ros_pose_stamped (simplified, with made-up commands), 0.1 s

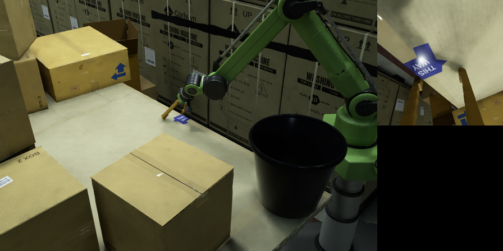R 849 -207 929, 40 -37 -84, 83 54 16, 96. Camera 712 1433 1912, 3 -84 -54, -100 -3 -2
pose: {position: {x: 0.8485, y: -0.2074, z: 0.9286}, orientation: {x: 0.478, y: 0.832, z: -0.063, w: 0.276}}
gripper: {position: 0.0960}

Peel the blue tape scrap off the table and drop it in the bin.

pose: {position: {x: 0.8505, y: -0.2048, z: 0.9281}, orientation: {x: 0.478, y: 0.832, z: -0.063, w: 0.276}}
